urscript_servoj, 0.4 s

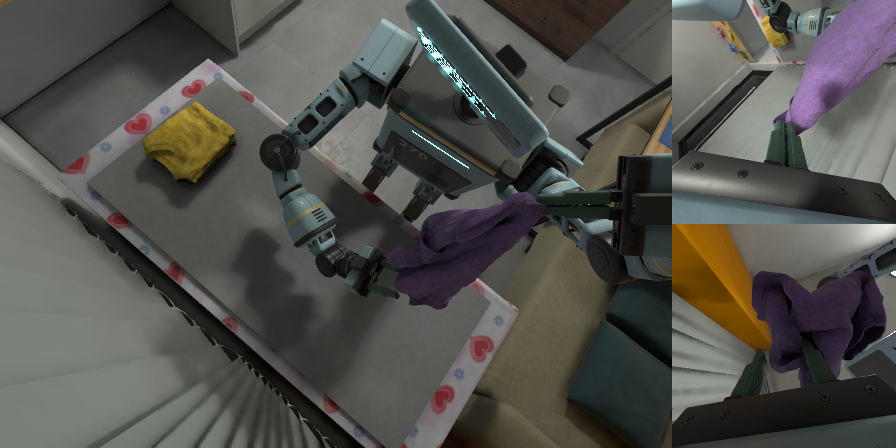R joints 90 20 -90 86 -128 -57 29, 485 78 313, -3 70 71, -100 -3 -1, 50. L joints 148 23 -47 58 112 -98 -150, 411 108 705, 33 -78 -53, 68 59 -44, 2. Torso joints 472. Base. Camera 718 -85 1086, -32 -3 -95, -54 83 16
servoj([1.5630, 0.3450, -1.5647, 1.4977, -2.2329, -0.9946, 0.5144]) # right
rq_move(138) # right
servoj([2.5827, 0.4006, -0.8146, 1.0197, 1.9495, -1.7139, -2.6128]) # left
rq_move(251) # left
set_torso([0.472])
set_base([0.000, 0.000, 0.0000])

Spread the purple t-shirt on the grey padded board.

servoj([1.5697, 0.3338, -1.5584, 1.4949, -2.2258, -0.9825, 0.5129]) # right
servoj([2.5824, 0.4006, -0.8142, 1.0199, 1.9496, -1.7132, -2.6139]) # left
rq_move(255) # left
set_base([0.000, 0.000, -0.0001])
